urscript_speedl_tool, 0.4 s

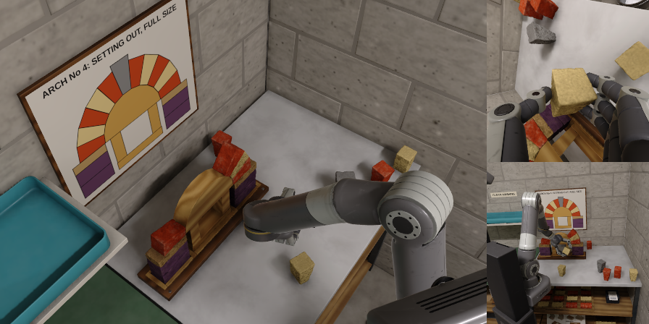R 123 1178 771, 30 78 55, -19 62 -76, 50, tips 0 -38 176, 30 35 178, 0 35 178, -30 35 178. Base. Camera 1376, 0 77 64, 100 1 0

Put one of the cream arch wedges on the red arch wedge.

speedl(in_tool([-0.096, 0.029, -0.095, -0.18, -0.10, 0.71]), a=5)
rq_move(197)
set_thumb([0.000, 0.000, 0.000])
set_index([0.000, 0.000, 0.000])
set_middle([0.000, 0.000, 0.000])
set_ring([0.000, 0.000, 0.000])
set_base([0.000, 0.000, 0.000])
